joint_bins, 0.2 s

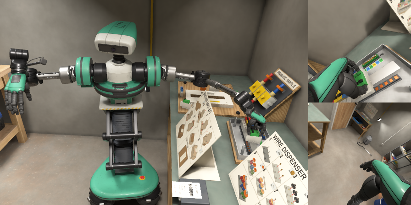R joints 40 85 7 112 86 -94 21, 431 -406 310, 0 0 -100, 100 0 0, 96, tips 15 -12 123, 21 106 124, 4 106 125, -13 107 122, -28 104 102. L joints 19 82 -4 74 48 -75 62, 441 723 94, 2 0 -100, -27 -96 0, 26, tips 16 -18 125, 16 -74 125, 7 -45 63, -11 -43 56, -22 -42 51. Torso joints 235. Base. Camera 1358 44 826, -86 12 -49, 12 99 3

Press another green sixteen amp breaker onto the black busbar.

129 129 126 128 129 129 128 255 128 128 128 128 128 128 128 128 128 128 128 128 128 128 128 130 127 127 127 127 128 127 73 128 132 129 127 124 129 128 128 128 128 128 128 128 128 128 128 128 128 128
